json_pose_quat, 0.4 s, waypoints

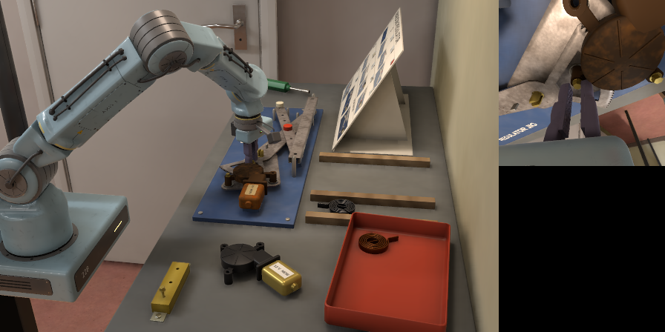R 473 323 52, 0 0 -100, -41 -91 0, 12. Base. Camera 768 -1007 727, -19 87 -46, 98 20 -4
{"arm": {"position": [0.473, 0.323, 0.052], "rotation": [0.001, -0.978, 0.210, -0.002], "gripper": 0.012}, "base": [0.000, 0.000, 0.000]}

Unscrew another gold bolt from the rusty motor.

{"arm": {"position": [0.471, 0.326, 0.052], "rotation": [0.000, -0.861, 0.509, -0.002]}}
